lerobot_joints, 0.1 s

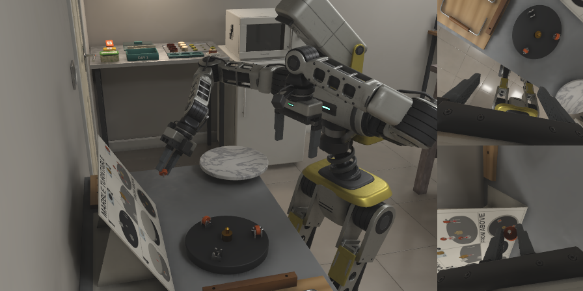R joints 93 70 -105 121 -130 52 -34, 496 -266 127, 65 10 -75, -74 -14 -66, 25. L joints 118 40 -82 115 -59 103 -100, 328 127 322, 0 0 -100, 0 -100 0, 110. Torso joints 437. Base. Camera 1051 854 788, -51 -75 -42, -83 56 0
{"right_j1.pos": 92.5, "right_j2.pos": 70.0, "right_j3.pos": -104.8, "right_j4.pos": 121.2, "right_j5.pos": -130.4, "right_j6.pos": 52.0, "right_j7.pos": -33.6, "right_grip.pos": 22, "left_j1.pos": 117.5, "left_j2.pos": 39.9, "left_j3.pos": -82.1, "left_j4.pos": 114.7, "left_j5.pos": -59.4, "left_j6.pos": 103.2, "left_j7.pos": -100.0, "left_grip.pos": 100, "t1.pos": 437.3, "forward.pos": 0.0, "left.pos": 0.0, "turn_left.pos": 0.0}

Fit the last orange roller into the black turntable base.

{"right_j1.pos": 90.4, "right_j2.pos": 63.6, "right_j3.pos": -102.6, "right_j4.pos": 124.9, "right_j5.pos": -133.6, "right_j6.pos": 55.3, "right_j7.pos": -12.1, "right_grip.pos": 0, "left_j1.pos": 117.7, "left_j2.pos": 39.8, "left_j3.pos": -82.0, "left_j4.pos": 114.4, "left_j5.pos": -59.2, "left_j6.pos": 103.5, "left_j7.pos": -100.1, "left_grip.pos": 100, "t1.pos": 435.0, "forward.pos": -0.2, "left.pos": 0.0, "turn_left.pos": 0.0}
